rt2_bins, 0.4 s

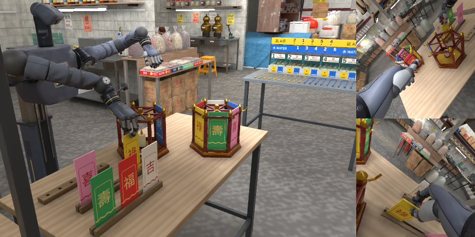R 629 -213 197, 6 -1 -100, 98 -21 6, 5, tips 15 37 125, 24 56 126, 7 57 125, -10 40 66, -21 39 60. L 455 333 351, 0 0 -100, -86 51 0, 0, tips 64 -96 80, 22 -63 93, 5 -64 98, -12 -60 93, -30 -54 80. Base. Camera 1205 -1152 652, -34 87 -34, 93 36 -1

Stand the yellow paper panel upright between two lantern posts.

0 128 128 139 128 128 128 255 129 134 126 127 125 127 127 126 127 128 128 127 128 128 127 128 128 128 128 128 128 255 128 128 128 128 128 128 128 128 128 128 128 128 128 128 128 128 128 128
